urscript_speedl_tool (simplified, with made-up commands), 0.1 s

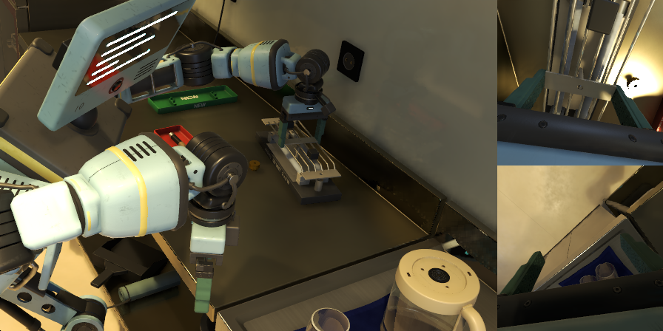R 3 670 741, 0 100 0, -1 0 100, 110. L 220 798 1432, 0 100 0, -94 0 -33, 92. Base. Camera 881, 6 53 85, 99 -11 0

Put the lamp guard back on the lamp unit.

right: speedl(in_tool([0.000, 0.000, 0.000, 0.00, 0.00, 0.00]), a=5)
right: rq_move(0)
left: speedl(in_tool([0.000, 0.000, 0.038, 0.00, 0.00, 0.00]), a=5)
left: rq_move(61)
set_base([0.000, 0.000, 0.00])
